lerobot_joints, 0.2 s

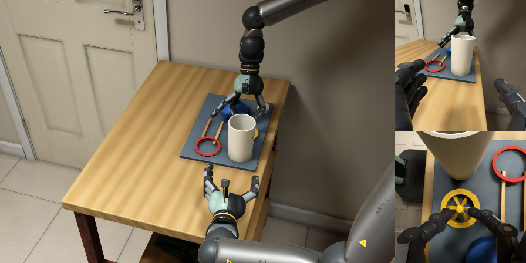R joints 55 50 -80 80 -62 6 107, 497 -241 69, -7 42 -90, 99 14 -2, 23, tips 0 -21 145, 23 102 129, 0 19 146, -23 102 129. L joints 15 29 -32 67 -62 34 87, 468 53 106, 14 -99 -9, -99 -14 1, 103, tips 0 61 144, 23 -59 147, 0 -59 147, -23 -59 147. Torso joints 902. Base. Camera 280 896 1019, 24 -72 -66, -95 -31 -1
{"right_j1.pos": 55.4, "right_j2.pos": 49.6, "right_j3.pos": -80.0, "right_j4.pos": 80.4, "right_j5.pos": -62.2, "right_j6.pos": 6.2, "right_j7.pos": 106.8, "right_grip.pos": 18, "right_thumb_x.pos": 0.0, "right_thumb_y.pos": -21.4, "right_thumb_z.pos": 144.8, "right_index_x.pos": 23.0, "right_index_y.pos": 102.5, "right_index_z.pos": 128.9, "right_middle_x.pos": 0.0, "right_middle_y.pos": 19.2, "right_middle_z.pos": 146.2, "right_ring_x.pos": -23.0, "right_ring_y.pos": 102.4, "right_ring_z.pos": 129.2, "left_j1.pos": 15.1, "left_j2.pos": 28.7, "left_j3.pos": -31.6, "left_j4.pos": 66.6, "left_j5.pos": -62.0, "left_j6.pos": 34.5, "left_j7.pos": 86.6, "left_grip.pos": 81, "left_thumb_x.pos": 0.0, "left_thumb_y.pos": 61.1, "left_thumb_z.pos": 144.5, "left_index_x.pos": 23.0, "left_index_y.pos": -59.2, "left_index_z.pos": 146.8, "left_middle_x.pos": 0.0, "left_middle_y.pos": -59.2, "left_middle_z.pos": 146.8, "left_ring_x.pos": -23.0, "left_ring_y.pos": -59.2, "left_ring_z.pos": 146.8, "t1.pos": 901.5, "forward.pos": 0.0, "left.pos": 0.0, "turn_left.pos": 0.0}

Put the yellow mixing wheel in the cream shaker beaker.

{"right_j1.pos": 53.9, "right_j2.pos": 47.9, "right_j3.pos": -80.5, "right_j4.pos": 77.9, "right_j5.pos": -60.4, "right_j6.pos": 5.7, "right_j7.pos": 105.4, "right_grip.pos": 13, "right_thumb_x.pos": 0.0, "right_thumb_y.pos": -17.4, "right_thumb_z.pos": 143.8, "right_index_x.pos": 23.0, "right_index_y.pos": 100.5, "right_index_z.pos": 130.9, "right_middle_x.pos": 0.0, "right_middle_y.pos": 13.2, "right_middle_z.pos": 144.2, "right_ring_x.pos": -23.0, "right_ring_y.pos": 100.4, "right_ring_z.pos": 131.2, "left_j1.pos": 15.1, "left_j2.pos": 28.7, "left_j3.pos": -31.6, "left_j4.pos": 66.7, "left_j5.pos": -62.0, "left_j6.pos": 34.5, "left_j7.pos": 86.6, "left_grip.pos": 81, "left_thumb_x.pos": 0.0, "left_thumb_y.pos": 61.6, "left_thumb_z.pos": 144.9, "left_index_x.pos": 23.0, "left_index_y.pos": -59.1, "left_index_z.pos": 147.3, "left_middle_x.pos": 0.0, "left_middle_y.pos": -59.1, "left_middle_z.pos": 147.3, "left_ring_x.pos": -23.0, "left_ring_y.pos": -59.1, "left_ring_z.pos": 147.3, "t1.pos": 901.5, "forward.pos": 0.1, "left.pos": -0.1, "turn_left.pos": 0.0}
